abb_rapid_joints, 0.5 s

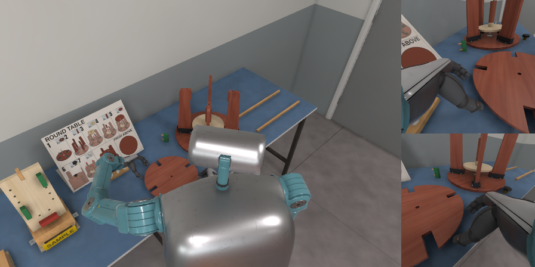R joints 17 14 -48 116 -17 -73 93, 453 -17 32, 25 51 -82, 88 -47 -2, 75, tips 15 2 124, 21 92 125, 4 92 125. L joints 49 39 -39 61 95 -58 -17, 578 253 31, -23 -53 -82, -93 36 3, 75, tips 15 -1 125, 21 -91 126, 4 -92 126. Torso joints 255. Base. Camera -405 181 1216, 70 -16 -70, -21 -98 2
T_ROB_R: MoveAbsJ [16.7,13.6,-47.9,115.6,-17.0,-73.3,92.8], vmax, fine, tool0;
T_ROB_R: g_MoveTo 75.2;
T_ROB_R: Set_thumb [15.1,1.8,124.3];
T_ROB_R: Set_index [20.8,91.9,125.1];
T_ROB_R: Set_middle [4.0,91.9,125.1];
T_ROB_L: MoveAbsJ [49.2,39.1,-38.7,61.4,95.2,-57.7,-17.1], vmax, fine, tool0;
T_ROB_L: g_MoveTo 75.1;
T_ROB_L: Set_thumb [15.2,-1.4,124.6];
T_ROB_L: Set_index [21.3,-91.2,125.8];
T_ROB_L: Set_middle [4.0,-91.8,125.6];
Set_torso [254.8];
Set_base [0.0,0.0,0.0];

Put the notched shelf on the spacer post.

T_ROB_R: MoveAbsJ [17.9,12.2,-49.2,112.0,-17.9,-71.8,94.3], vmax, fine, tool0;
T_ROB_R: g_MoveTo 74.7;
T_ROB_R: Set_thumb [15.2,1.7,124.3];
T_ROB_R: Set_middle [4.0,91.1,125.5];
T_ROB_L: MoveAbsJ [47.6,38.6,-39.1,63.0,94.2,-55.9,-16.0], vmax, fine, tool0;
T_ROB_L: g_MoveTo 75.0;
T_ROB_L: Set_thumb [15.2,-1.5,124.6];
T_ROB_L: Set_index [21.2,-91.4,125.8];
T_ROB_L: Set_middle [4.0,-91.4,125.6];
Set_base [0.1,-0.2,0.0];
